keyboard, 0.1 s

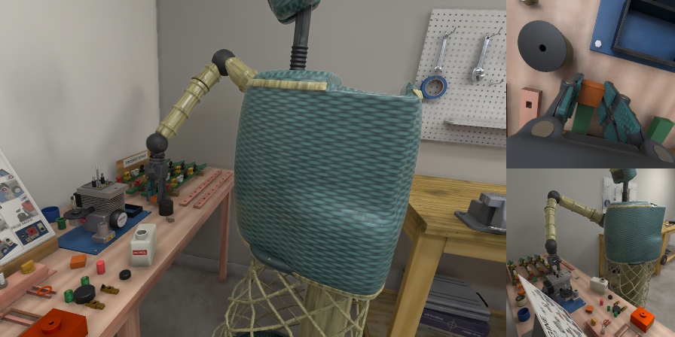R -383 487 1070, -2 100 -9, -97 0 24, 35. Base. Camera 529, 2 29 96, 100 -7 0

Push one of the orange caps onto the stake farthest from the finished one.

> d1 w1 x14
